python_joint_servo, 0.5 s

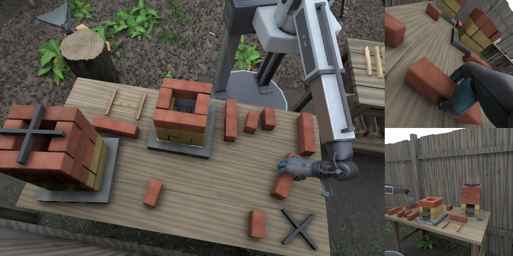R joints 6 76 216 -31 -97 124, 667 -165 53, 0 0 -100, -61 -79 0, 44, tips 17 17 122, 20 76 123, 4 76 123, -13 75 119, -27 76 107. Torso joints 618. Base. Camera 824 -642 990, -42 12 -90, 19 98 4
arm.servo_j([0.100, 1.332, 0.216, -0.543, -1.692, 2.158])
arm.gripper.move(0.044)
arm.move_thumb(0.017, 0.017, 0.122)
arm.move_index(0.020, 0.076, 0.123)
arm.move_middle(0.004, 0.076, 0.123)
arm.move_ring(-0.013, 0.075, 0.119)
arm.move_little(-0.027, 0.076, 0.107)
torso.move(0.618)
base.move(0.000, 0.000, 0.000)

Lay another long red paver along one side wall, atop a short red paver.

arm.servo_j([0.159, 1.455, 0.168, -0.581, -1.748, 2.014])
arm.gripper.move(0.029)
arm.move_thumb(0.017, 0.052, 0.110)
arm.move_index(0.020, 0.056, 0.119)
arm.move_middle(0.005, 0.065, 0.120)
arm.move_ring(-0.012, 0.071, 0.119)
arm.move_little(-0.028, 0.073, 0.107)
